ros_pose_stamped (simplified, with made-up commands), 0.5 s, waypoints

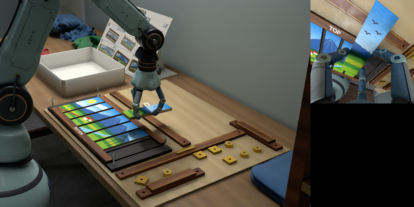R 378 -51 899, -6 3 -100, 0 -100 -3, 62, tips 0 -42 147, 31 19 146, -33 19 146. Base. Camera -339 -1172 1561, 51 75 -43, 83 -56 2
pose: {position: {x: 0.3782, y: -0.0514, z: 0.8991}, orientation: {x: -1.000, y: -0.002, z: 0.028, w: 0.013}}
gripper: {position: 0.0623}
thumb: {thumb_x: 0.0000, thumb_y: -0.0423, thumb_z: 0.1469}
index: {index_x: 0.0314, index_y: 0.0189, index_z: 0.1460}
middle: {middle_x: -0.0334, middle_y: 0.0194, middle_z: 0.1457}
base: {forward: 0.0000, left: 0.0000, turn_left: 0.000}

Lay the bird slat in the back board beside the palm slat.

pose: {position: {x: 0.2741, y: -0.1280, z: 0.8909}, orientation: {x: -0.999, y: -0.002, z: 0.042, w: 0.009}}
gripper: {position: 0.0476}
thumb: {thumb_x: 0.0000, thumb_y: -0.0334, thumb_z: 0.1453}
index: {index_x: 0.0296, index_y: 0.0125, index_z: 0.1450}
middle: {middle_x: -0.0330, middle_y: 0.0138, middle_z: 0.1450}
base: {forward: 0.0001, left: 0.0000, turn_left: 0.000}
